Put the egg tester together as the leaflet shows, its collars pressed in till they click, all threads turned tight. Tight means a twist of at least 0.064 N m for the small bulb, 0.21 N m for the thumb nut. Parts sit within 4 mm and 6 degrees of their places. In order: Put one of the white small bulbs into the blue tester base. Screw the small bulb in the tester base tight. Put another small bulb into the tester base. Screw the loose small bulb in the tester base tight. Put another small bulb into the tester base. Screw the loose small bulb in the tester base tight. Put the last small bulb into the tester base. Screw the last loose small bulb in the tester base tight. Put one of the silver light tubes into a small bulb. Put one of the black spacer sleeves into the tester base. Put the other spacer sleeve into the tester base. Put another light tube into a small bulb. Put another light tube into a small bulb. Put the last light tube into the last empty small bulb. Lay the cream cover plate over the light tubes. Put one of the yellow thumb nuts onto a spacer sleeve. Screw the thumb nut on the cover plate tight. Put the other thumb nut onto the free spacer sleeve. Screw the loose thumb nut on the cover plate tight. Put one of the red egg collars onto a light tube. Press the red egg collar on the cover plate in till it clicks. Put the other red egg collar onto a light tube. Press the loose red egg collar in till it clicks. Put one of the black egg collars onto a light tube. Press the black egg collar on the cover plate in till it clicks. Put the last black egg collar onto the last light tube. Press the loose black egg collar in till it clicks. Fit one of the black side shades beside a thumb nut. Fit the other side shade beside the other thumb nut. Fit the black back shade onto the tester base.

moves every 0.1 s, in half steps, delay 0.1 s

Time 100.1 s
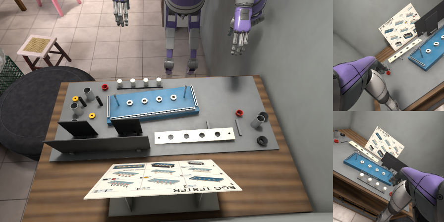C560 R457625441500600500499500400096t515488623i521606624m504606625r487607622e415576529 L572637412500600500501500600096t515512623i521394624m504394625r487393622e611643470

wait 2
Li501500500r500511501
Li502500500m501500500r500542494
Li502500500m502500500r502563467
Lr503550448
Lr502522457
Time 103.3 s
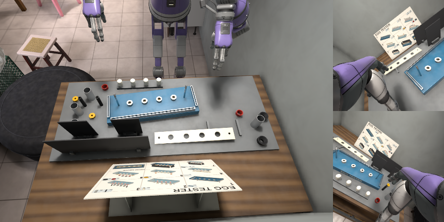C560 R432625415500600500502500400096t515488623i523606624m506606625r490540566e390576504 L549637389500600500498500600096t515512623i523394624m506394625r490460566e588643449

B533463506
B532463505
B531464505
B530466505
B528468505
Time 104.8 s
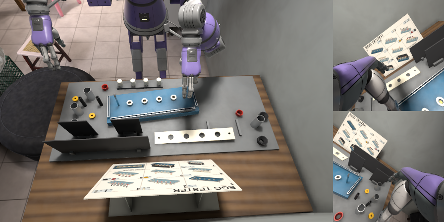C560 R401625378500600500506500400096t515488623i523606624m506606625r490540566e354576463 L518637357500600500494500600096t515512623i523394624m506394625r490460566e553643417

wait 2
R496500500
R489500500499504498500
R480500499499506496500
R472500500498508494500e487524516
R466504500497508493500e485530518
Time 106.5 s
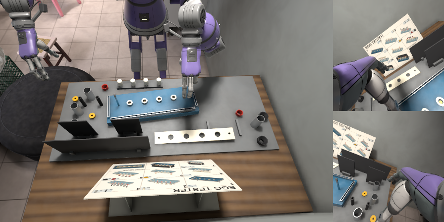C560 R389634374522597497494499400096t515488623i523606624m506606625r490540566e346608463 L518637357500600500494500600096t515512623i523394624m506394625r490460566e553643417

R558518466502484499500e516536434
R570510463501480502500e520526428
R572504465500480504500e525514429
R569496468497482510500e529502429
R567492473496482512500e529492436
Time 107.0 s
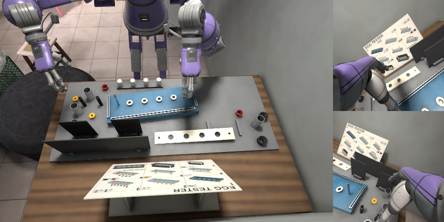C560 R405639364524597503510501401096t515488623i523606624m506606625r490540566e350617446 L518637357500600500494500600096t515512623i523394624m506394625r490460566e553643417

R562490477497482514500e531484439
R556486479497484516500e529478446
R549484482496486517500e530474450
R539484485495488515500e525474463
R532486488494490513500e521478471
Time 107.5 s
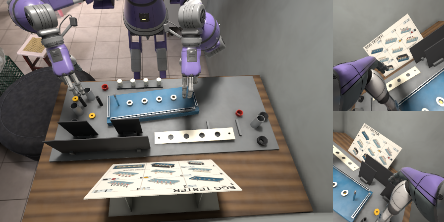C560 R420636358511599503524500403096t515488623i523606624m506606625r490540566e358612430 L518637357500600500494500600096t515512623i523394624m506394625r490460566e553643417

R524486491496492512500e519478476
R517492494497494510500e513480484
R509494497e509490490
R504498499e503498497
R500500500500500500500
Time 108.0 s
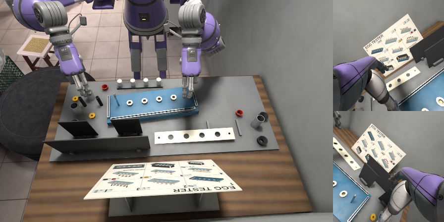C560 R426633356500600500532500405096t515488623i523606624m506606625r490540566e363608424 L518637357500600500494500600096t515512623i523394624m506394625r490460566e553643417

hold
hold
R497484499500496500500 L498478501e511476494
R489472493500490500500 L493462505t500497501i500506501m500503500e519454489
R463488482500472500500 L471480519500496500500t500492501i500511501m500508500e519462493
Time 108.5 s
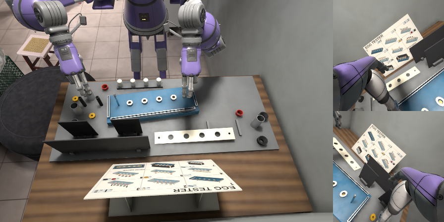C560 R426633356500600500532500405096t515488623i523606624m506606625r490540566e363607424 L518637357500600500494500600096t515512623i523394624m506394625r490460566e554641416

R439516467500452500500 L447516535500492500500t500488501i501514501m500512500e513480500
R423530460500440500500 L428542546500492500500t500489500i501512500m500512500e507492502
R423534458500438500500 L423554550500490500500t500489500i500511500m500512500e501494497
R434530465498444501500 L421558551501490502500t500488500i500511500m500512500e490492491
R441528469498450501500 L420560554501490502500t500486500i500512500m500512500e482486485
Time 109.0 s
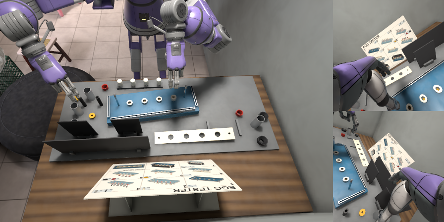C560 R411635348500600501568500427096t515488623i523606624m506606625r490540566e362610426 L504640366501600500488501599071t515497624i524413626m506409625r490460566e557635416

R455524476498462501500 L420558554501490502500t500488500i500511500m500512500e473480480
R466522483498472501500 L421556551503490501500t500490500i500505500m500510500e465476475
R481514490 L418558554503490501500t500498500i500503500m500505500e450474470
R495504498501496502500 L419558552500490500500t500498500m500503500e441474469
L421556551500490500500t500498500i500503500e431478470
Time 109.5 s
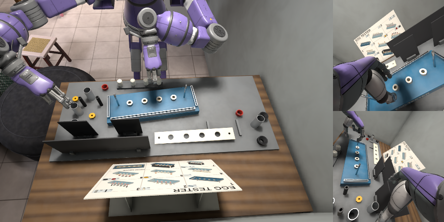C560 R400641342501600500588499452096t515488623i523606624m506606625r490540566e366612420 L482656381500600500478500598040t515481624i524426626m506426625r490460566e548630410

L425552550501490502500t501487498i499507499m500507499r500500498e427482476
L431548545501492502500t500498500i500501500m500501500r500500501e429490482
L440544539501492502500i500498500m501499500r500500501e431494487
L454538530e443494491
L467530521500496500500e459490494
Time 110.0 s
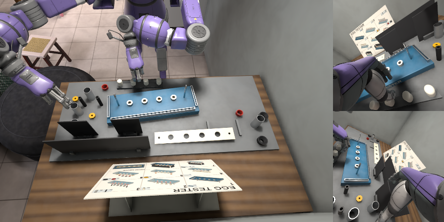C560 R400641342500600500588500452096t515488623i523606624m506606625r490540566e366612420 L465668392500600500471500596030t516475624i523431625m506430625r490460566e529626404

L483516513m500499500e477492496
hold
hold
hold
L500518500e500494500
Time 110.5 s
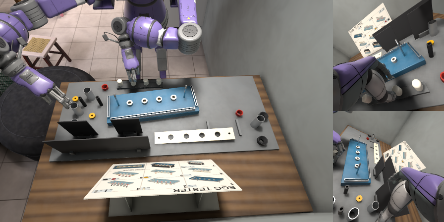C560 R400641342500600500588500452096t515488623i523606624m506606625r490540566e366612420 L459673396500600500468500595036t515478624i524428625m507427625r490460566e523625403

L500536500e497488499
L500540500e495486498
L500534500e495486498
L500526500e497494499
L500518500e500504500
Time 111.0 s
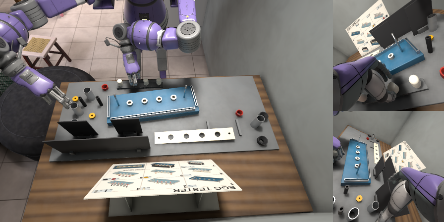C560 R400641342500600500588500452096t515488623i523606624m506606625r490540566e366612420 L459681396500600500468500595036t515478624i524428625m507427625r490460566e523622402

L500510500e500504500
hold
hold
Lt500497500i500503500m500503500
Lt500495500i500505500m500505500
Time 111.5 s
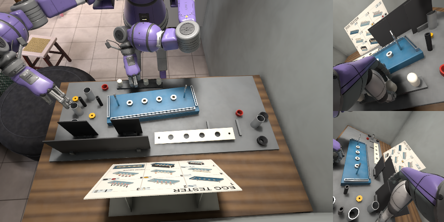C560 R400641342500600500588500452096t515488623i523606624m506606625r490540566e366612420 L459683396500600500468500595036t515478624i524428625m507427625r490460566e522622402

Lt500495500i500505500m500505500
Lt500495500i500505500m500505500
Lt500496500i500505500m500505500
Lt500496500i500505500m500505500
Lt500496500i500505500m500505500
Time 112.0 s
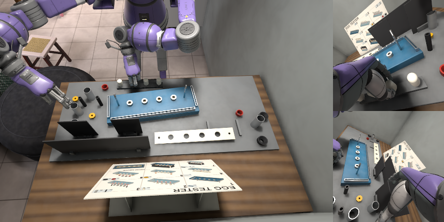C560 R400641342500600500588500452096t515488623i523606624m506606625r490540566e366612420 L459683396500600500468500595022t515472624i524435626m507435625r490460566e522622402

Lt500498500i500501500m500501500
Lt500493498i499502499m500502499r500500498
Lr500500497
Lt500492498i500505499m500504499r500500497
Li500505499r500500497
